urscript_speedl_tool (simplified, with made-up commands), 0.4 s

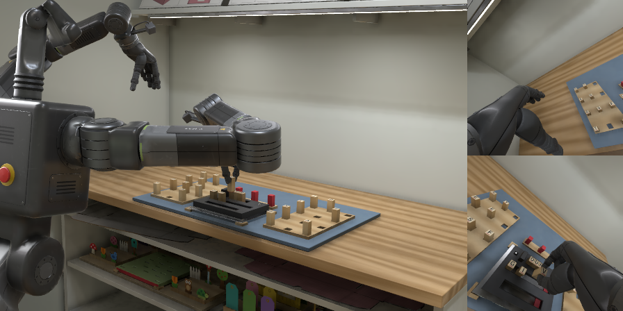R 2 356 1483, 0 100 -1, 65 1 76, 3, tips 15 34 124, 16 59 125, 7 45 63, -10 43 56, -22 42 51. L -266 122 1677, 0 100 0, -47 0 -88, 96, tips 15 12 123, 21 -106 124, 4 -106 125, -13 -107 122, -28 -104 102. Base. Camera 466, 0 19 98, 100 -2 0

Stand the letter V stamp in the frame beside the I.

right: speedl(in_tool([0.018, -0.003, -0.001, 0.00, 0.00, 0.00]), a=5)
right: rq_move(255)
right: set_thumb([0.000, 0.000, 0.000])
right: set_index([0.000, 0.000, 0.000])
right: set_middle([0.000, 0.000, 0.000])
right: set_ring([0.000, 0.000, 0.000])
right: set_little([0.000, 0.000, 0.000])
left: speedl(in_tool([0.000, 0.001, 0.000, 0.00, 0.00, 0.00]), a=5)
left: rq_move(0)
left: set_thumb([0.000, 0.000, 0.000])
left: set_index([0.000, 0.000, 0.000])
left: set_middle([0.000, 0.000, 0.000])
left: set_ring([0.000, 0.000, 0.000])
left: set_little([0.000, 0.000, 0.000])
set_base([0.000, 0.000, 0.000])
